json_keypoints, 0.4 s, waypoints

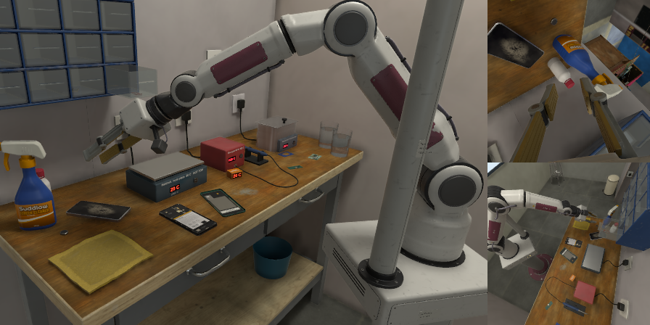R 257 752 1045, 24 75 -62, -69 58 44, 38. Camera -583 601 1354, 90 -22 -37, -21 -98 5
{"arm": {"points": [228.6, 661.4, 1118.8, 277.1, 734.9, 1032.2, 237.2, 768.3, 1057.7]}}

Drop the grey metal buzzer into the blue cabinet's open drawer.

{"arm": {"points": [204.7, 750.9, 1052.5, 252.4, 803.9, 951.7, 199.5, 827.4, 955.7]}}
